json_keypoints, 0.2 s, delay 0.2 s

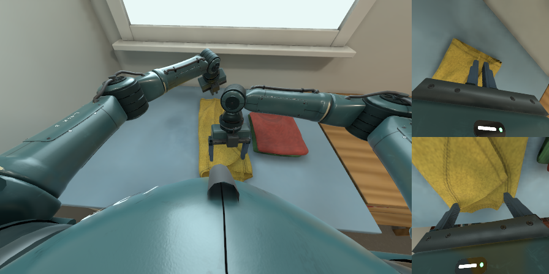R 353 -46 56, -27 -3 -96, 16 -99 -1, 100. L 696 18 83, 48 -10 -87, 34 -89 29, 10. Base. Head 5 52. Camera 104 7 475, 61 5 -79, 9 -100 0
{"right": {"points": [385.5, -42.1, 170.9, 342.7, 12.8, 56.2, 362.4, -105.3, 54.9]}, "left": {"points": [638.3, 30.5, 187.4, 700.7, 4.9, 87.0, 690.4, 31.7, 78.3]}, "base": [0.0, 0.0, 0.000], "head": [0.088, 0.907]}

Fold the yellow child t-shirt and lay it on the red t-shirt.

{"right": {"points": [385.5, -39.8, 164.4, 341.3, 15.1, 50.3, 360.2, -103.1, 48.9]}, "left": {"points": [632.7, 41.2, 207.9, 686.2, 15.4, 102.2, 680.5, 49.6, 96.8]}, "base": [-0.3, 0.0, 0.000]}
